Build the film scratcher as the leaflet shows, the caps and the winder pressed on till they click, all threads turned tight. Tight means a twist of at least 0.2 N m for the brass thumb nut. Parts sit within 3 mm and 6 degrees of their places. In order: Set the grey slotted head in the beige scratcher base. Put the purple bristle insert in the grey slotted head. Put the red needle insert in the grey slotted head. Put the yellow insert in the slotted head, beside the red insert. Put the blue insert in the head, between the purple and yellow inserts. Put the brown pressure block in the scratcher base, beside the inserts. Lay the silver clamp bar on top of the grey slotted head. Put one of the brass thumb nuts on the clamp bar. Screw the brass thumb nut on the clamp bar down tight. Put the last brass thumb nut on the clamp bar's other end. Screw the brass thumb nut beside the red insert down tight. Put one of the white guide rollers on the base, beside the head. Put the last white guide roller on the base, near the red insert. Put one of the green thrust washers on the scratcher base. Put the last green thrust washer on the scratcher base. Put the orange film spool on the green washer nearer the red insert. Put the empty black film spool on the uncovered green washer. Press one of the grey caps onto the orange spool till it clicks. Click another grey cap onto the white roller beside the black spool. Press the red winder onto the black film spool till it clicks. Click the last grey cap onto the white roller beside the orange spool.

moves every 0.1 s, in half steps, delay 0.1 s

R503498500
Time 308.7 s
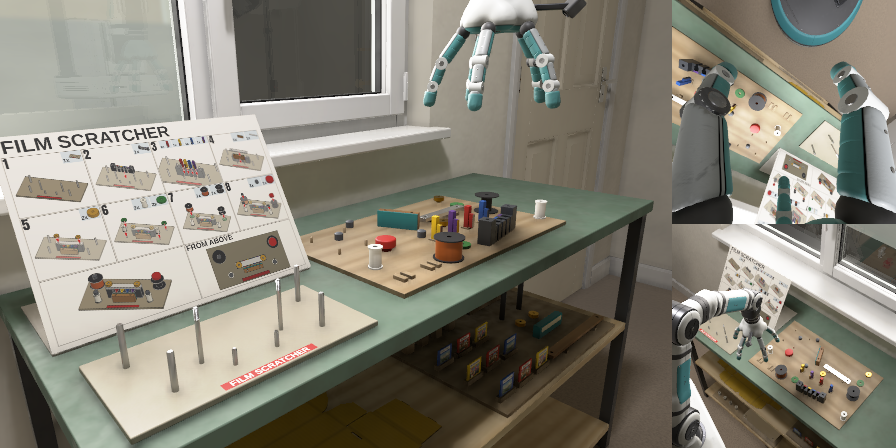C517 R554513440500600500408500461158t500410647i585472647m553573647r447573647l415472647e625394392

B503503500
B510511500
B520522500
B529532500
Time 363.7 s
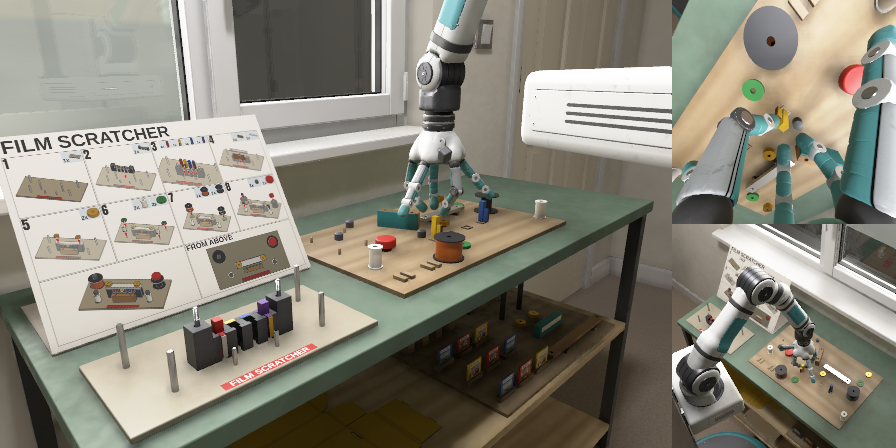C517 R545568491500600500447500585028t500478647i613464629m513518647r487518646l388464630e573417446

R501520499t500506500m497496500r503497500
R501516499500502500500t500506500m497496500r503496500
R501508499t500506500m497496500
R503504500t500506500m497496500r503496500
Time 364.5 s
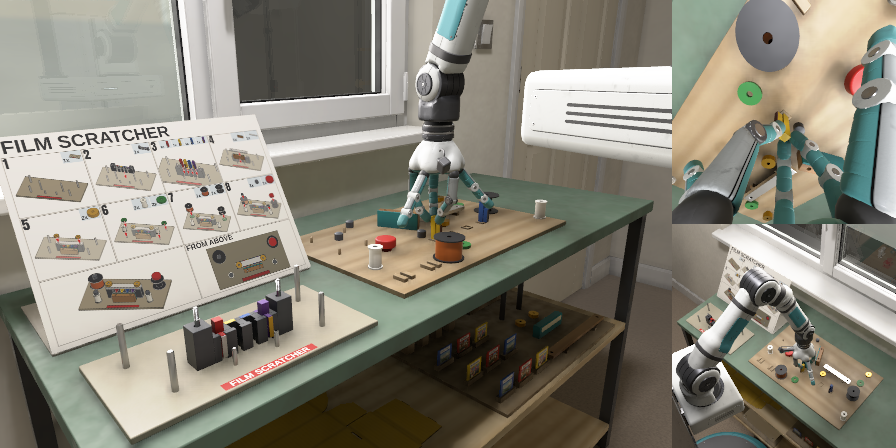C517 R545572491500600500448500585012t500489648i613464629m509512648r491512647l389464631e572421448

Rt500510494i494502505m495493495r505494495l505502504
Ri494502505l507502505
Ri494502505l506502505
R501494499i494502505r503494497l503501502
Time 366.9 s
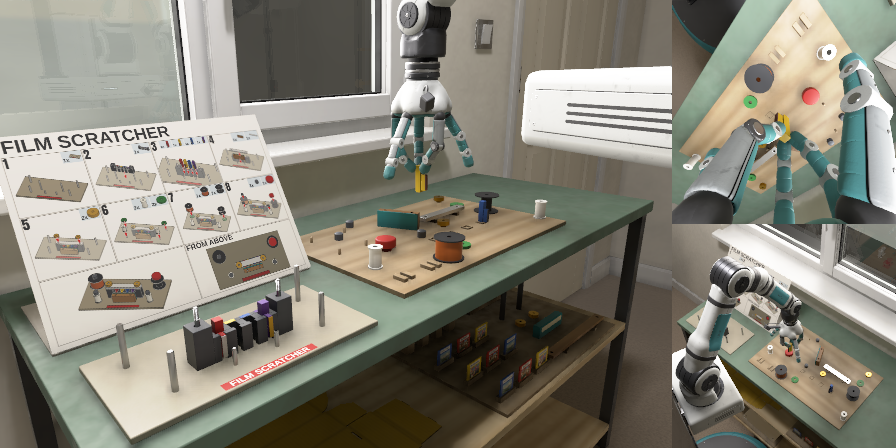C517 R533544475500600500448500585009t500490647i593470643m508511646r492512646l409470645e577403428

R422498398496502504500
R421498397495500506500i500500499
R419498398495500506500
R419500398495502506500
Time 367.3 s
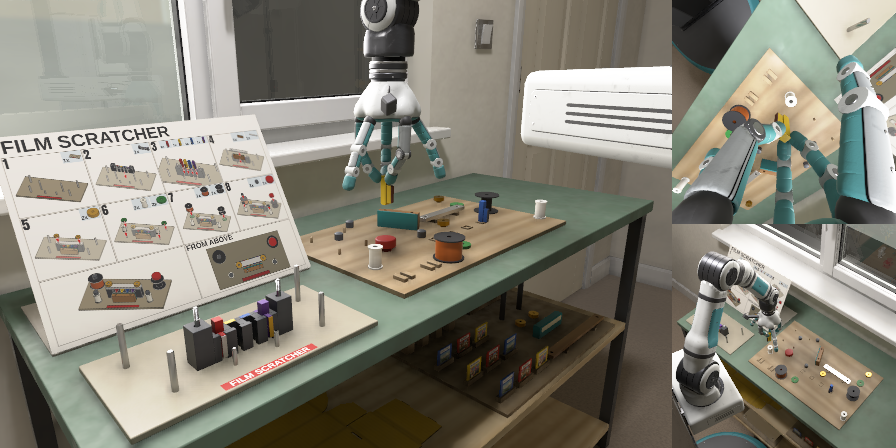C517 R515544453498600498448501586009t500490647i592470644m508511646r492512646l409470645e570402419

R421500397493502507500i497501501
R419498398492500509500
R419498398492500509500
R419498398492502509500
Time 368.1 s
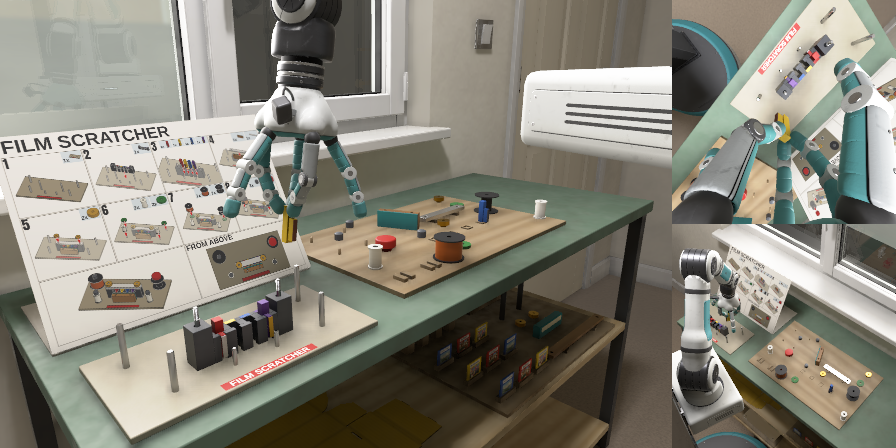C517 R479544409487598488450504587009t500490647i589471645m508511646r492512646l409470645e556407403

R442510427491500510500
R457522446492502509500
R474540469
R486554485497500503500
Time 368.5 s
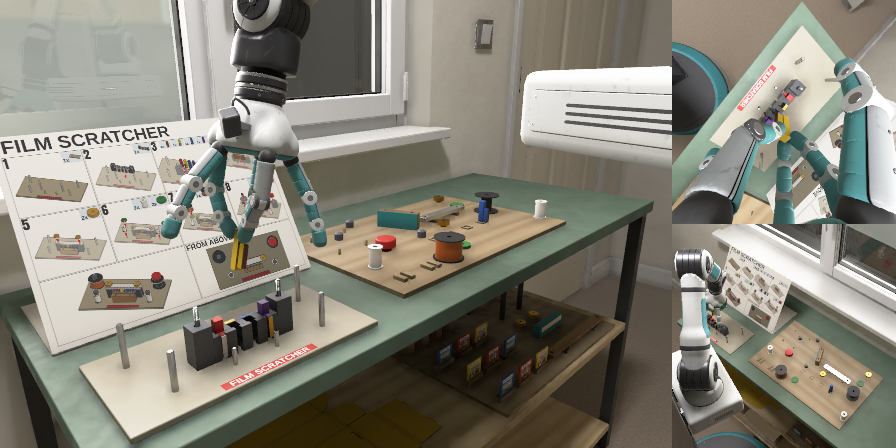C517 R467548394481597483450506587009t500490647i589471645m508511646r492512646l409470645e549411397

R495562493
R499558499
R503542500
R504524501
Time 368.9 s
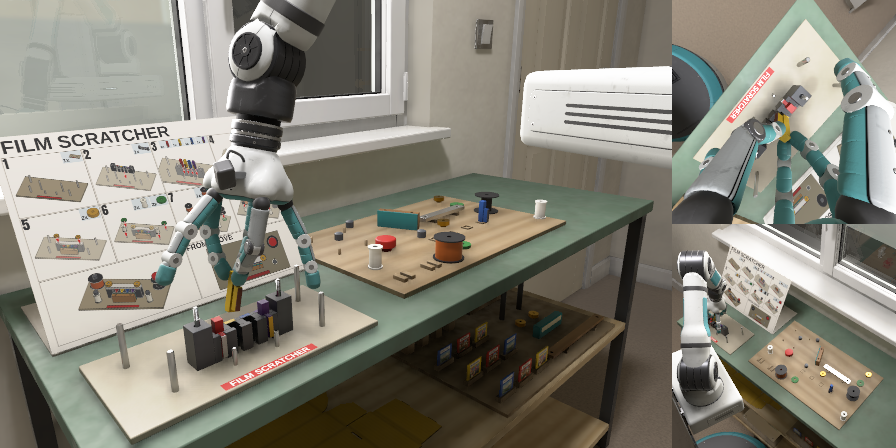C517 R466561393481596482450507587009t500490647i589471645m508511646r492512646l409470645e541419397

R503508500
hold
hold
R503502500
R503504500
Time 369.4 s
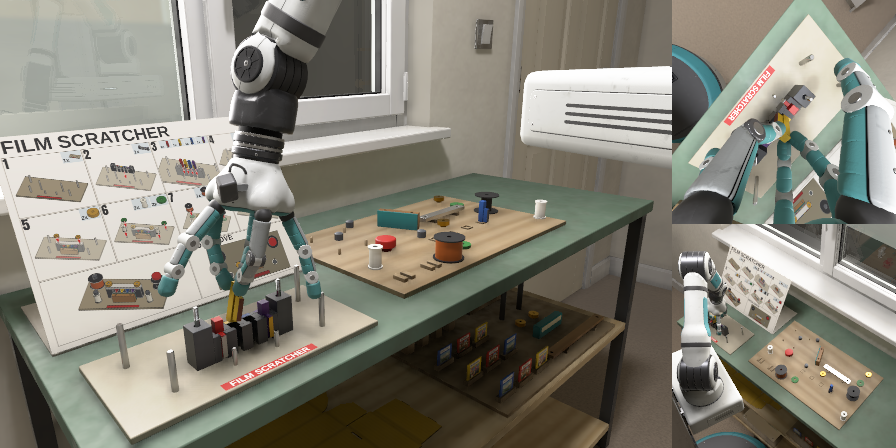C517 R466563393481596482450506587009t500490647i589471645m508511646r492512646l409470645e540421398

R501504501
R501502501
R504502501
R506502503
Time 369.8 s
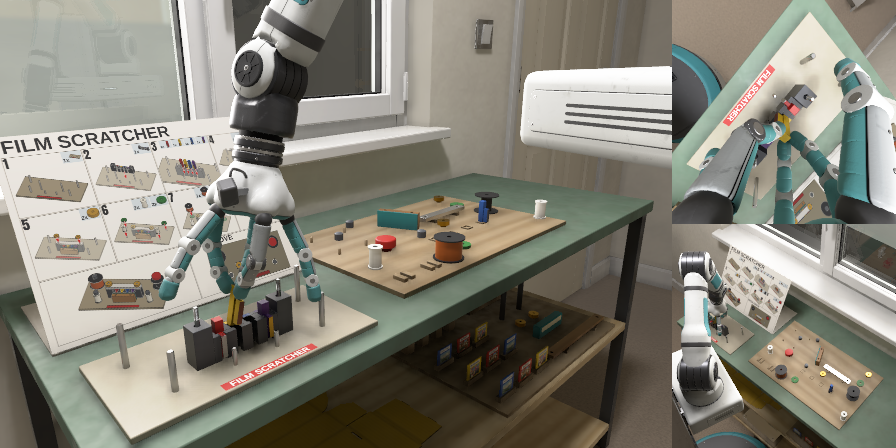C517 R466564393481596482450506587009t500490647i589471645m508511646r492512646l409470645e539422398

R503502497504500496500
R497504495509500490500
hold
R501500499503502497500
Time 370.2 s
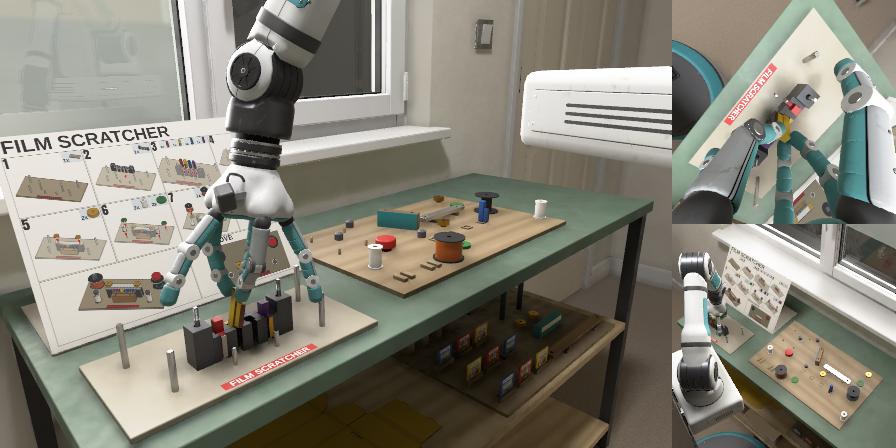C517 R466565393484598485450505587009t500490647i589471645m508511646r492512646l409470645e538423397

hold
R503498500
R501500499501498499500
R497500495509498490500
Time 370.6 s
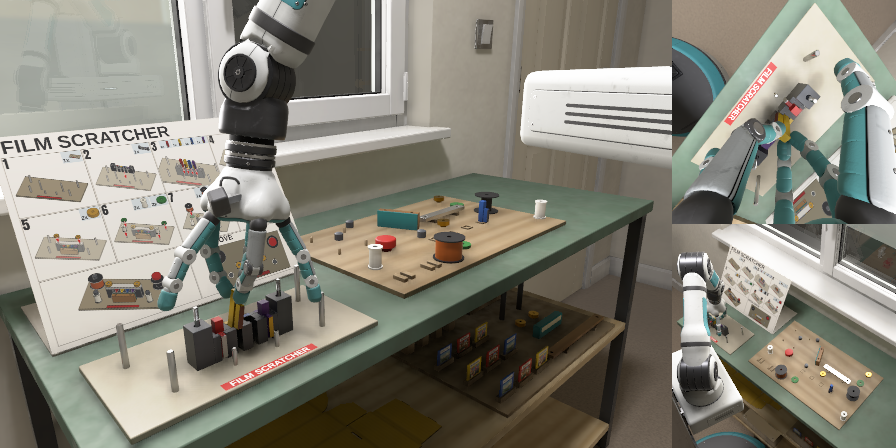C517 R466566393485598486451505587009t500490647i589471645m508511646r492512646l409470645e538423396

R491502489516500482500
R489508488517500481500
R494514492513500485500
R497520497509500492500
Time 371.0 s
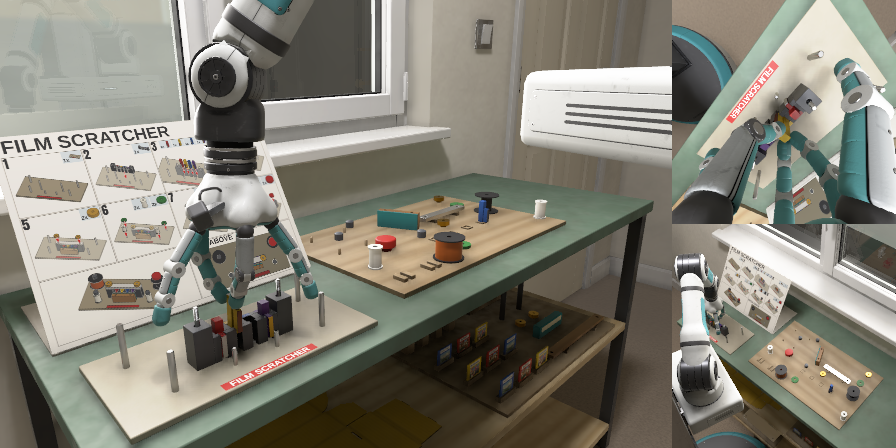C517 R464567391496600495451503587009t500490647i589471645m508511646r492512646l409470645e535428392

R500524500
R503522500
R503512500
R503504500
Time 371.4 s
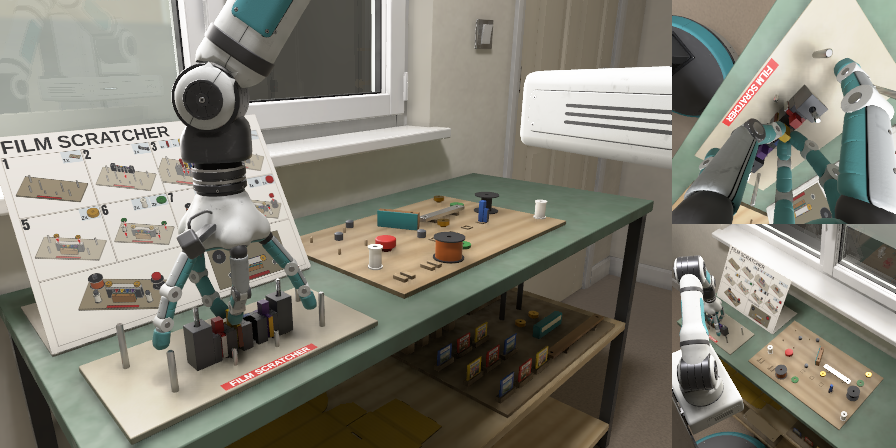C517 R464572391500600499451501587009t500490647i589471645m508511646r492512646l409470645e532432391

hold
hold
Rt500504497m498497498r502497498
R503496500t500499500m500499500r500499500
Rm500501500r500501500
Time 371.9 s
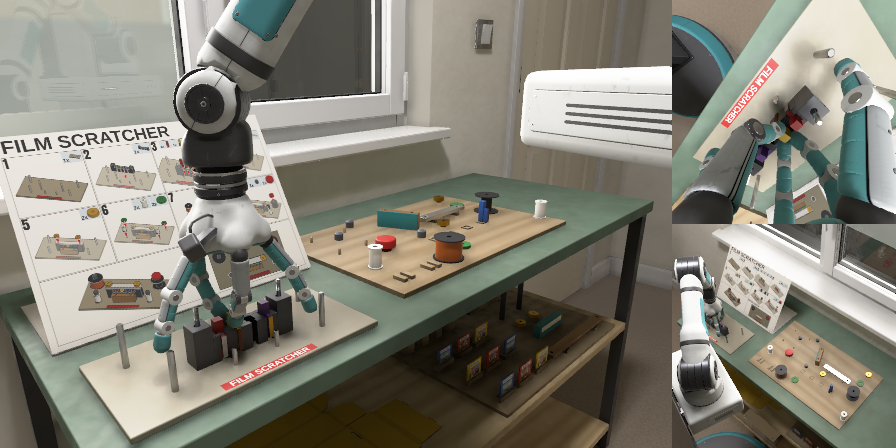C517 R464572391500600499451501587010t500490647i589471645m508511646r492512646l409470645e531432391

Rm500501500r499501500
Rt500500499m501501500r499501500
Rt500499500m501501500r499501500
Rt500497500m502502500r499502500
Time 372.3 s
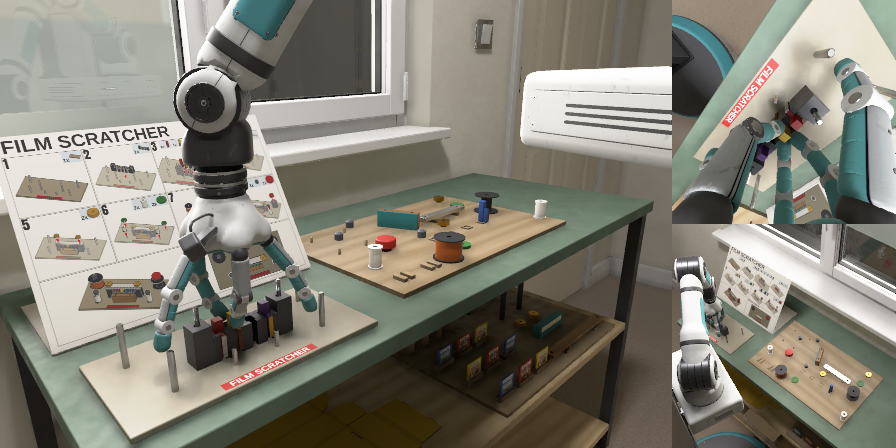C517 R464572391500600499451501587013t500488647i589471645m509512647r491513646l409470645e532432391

Rt500498500
Rt500497500i509497495m500501500r499501500l492497495
Ri513496492m499499500r500499500l487496492
R500490500t500495500i517495490m501502500r498502500l487496492
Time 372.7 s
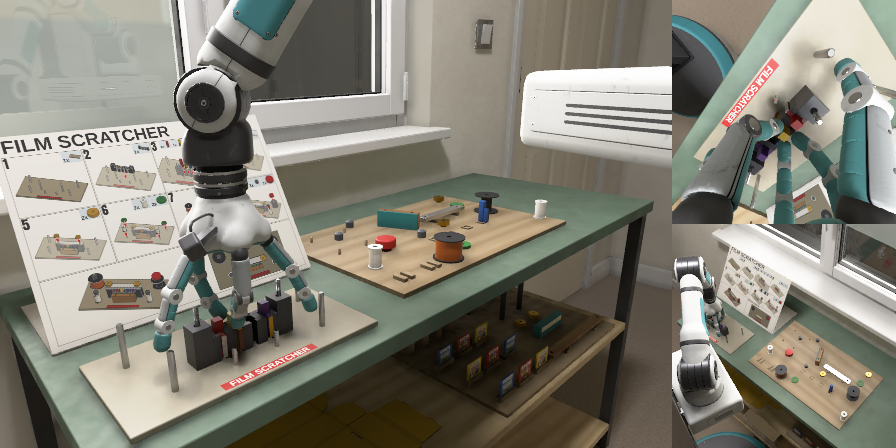C517 R464572391500600499451501587017t500485647i590471644m511514647r490514646l408470644e532432391

R500478500t500493500i514495491m503505500r496505500l487496491
R503456500t500493500m504505500l490497492
R504432501t500496500i506498495m503504500l493498493
R512426508l496499496
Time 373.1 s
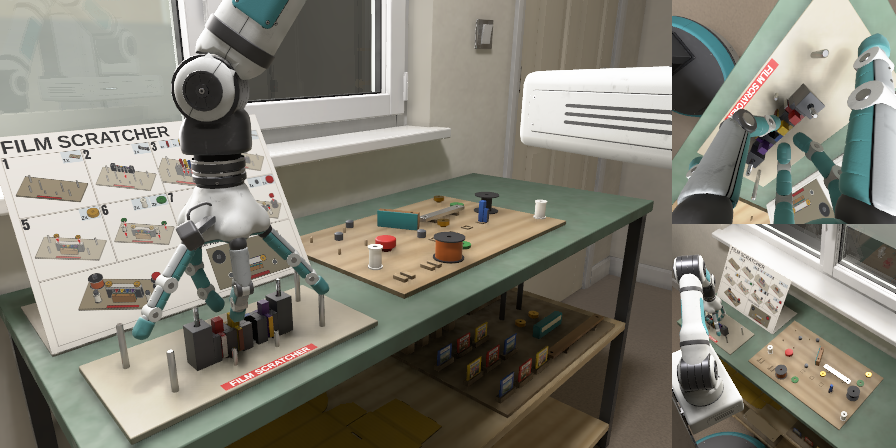C517 R464568391500600499451501587027t500478647i609464633m512517647r487518646l391464633e533429391

R521436519i503499497l496499496
R535458536500498500500l498499498
R550478555500494500500
R564492573500492500500i502499498l498499498
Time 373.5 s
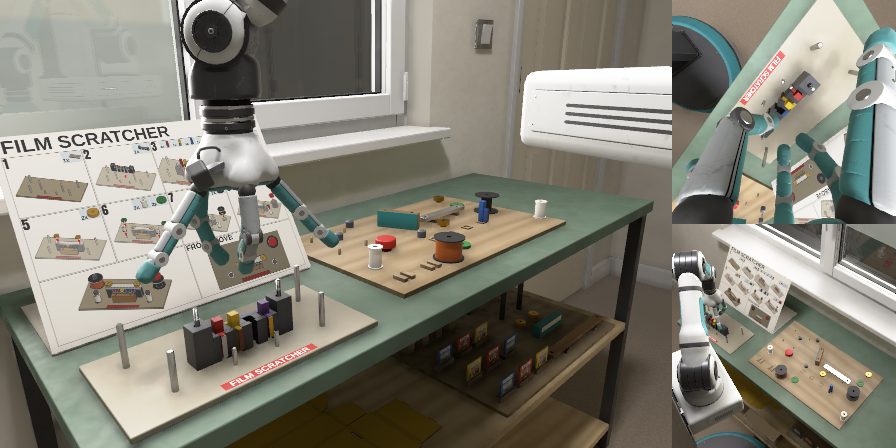C517 R468555395499600499450500587031t500477647i611464631m514519647r486519646l391464633e541419393

R577496585501492499500l496499496
R584498592501492499500
R586498593500492500500i501500499
R585498594500492500500l498499498
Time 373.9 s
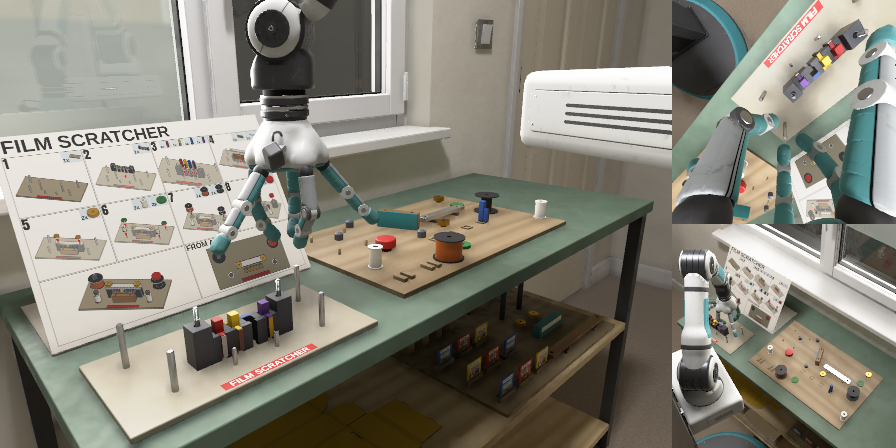C517 R483554413499600499445500584031t500477647i613463629m514519647r486519646l391464633e548412402

R585498594501492499500
R586500593501492499500
R587500594501492499500l496499496
R587498594501492499500
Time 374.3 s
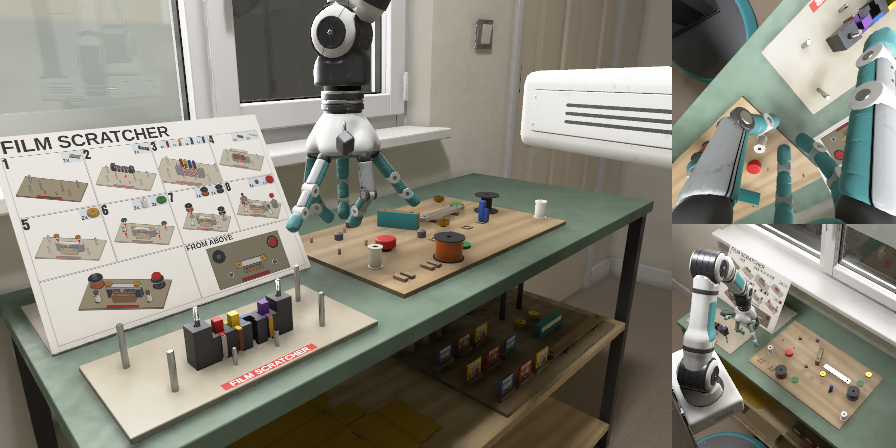C517 R502554434499600499440501580031t500477647i611464631m514519647r486519646l391464633e557408412

R586498593503492500500
R586498593503492500500l498499498
R585498594501492499500
R585498594501492499500
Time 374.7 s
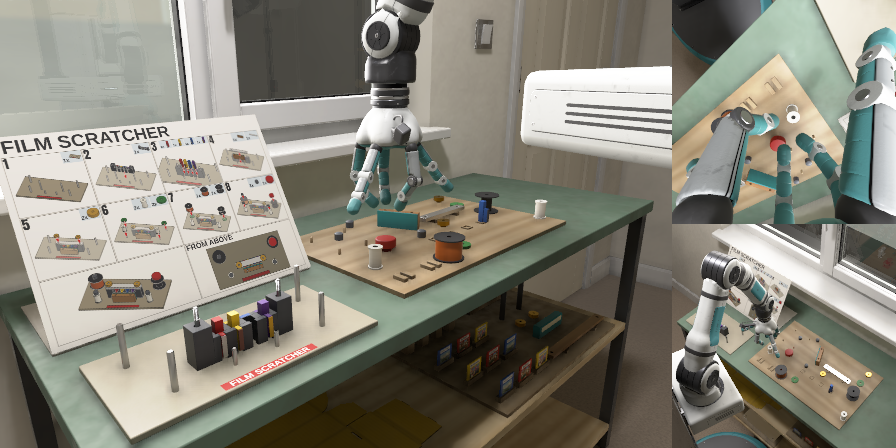C517 R520554454499600499435500576031t500477647i611464631m514519647r486519646l391464633e566406422

R585498594501492499500l496499496
R585498594501492499500
R586498596503492500500
R586498596503492500500l498499498
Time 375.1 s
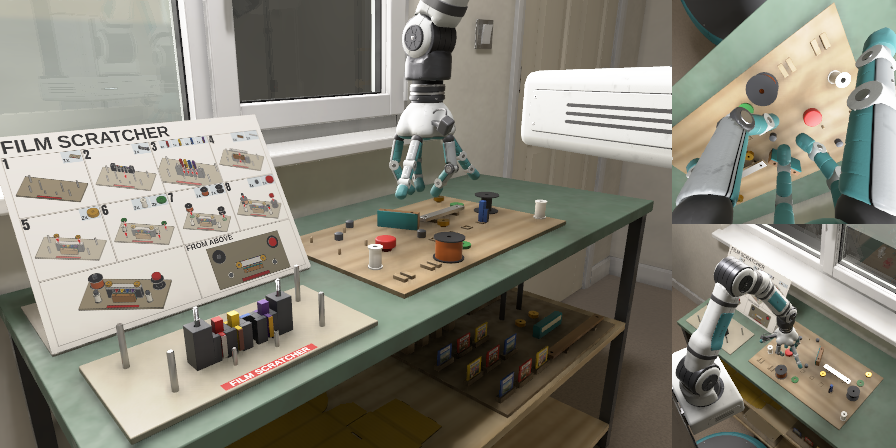C517 R538554475499600499430501572031t500477647i611464631m514519647r486519646l391464633e575406432

R586498593501492499500
R585500594501492499500
R585504597501492499500l496499496
R580516590501492499500
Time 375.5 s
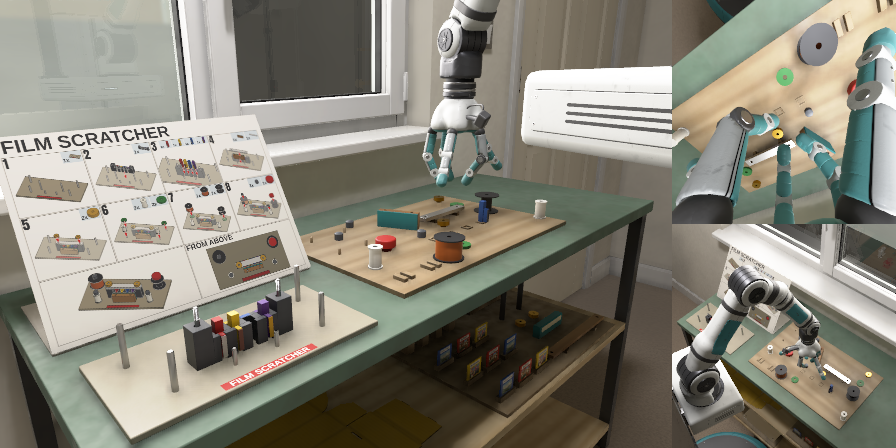C517 R557554495499600499426500567031t500477647i611464631m514519647r486519646l392464633e584409441

R574530582501492499500
R562542566501494499500
R545550548503496500500
R527544530
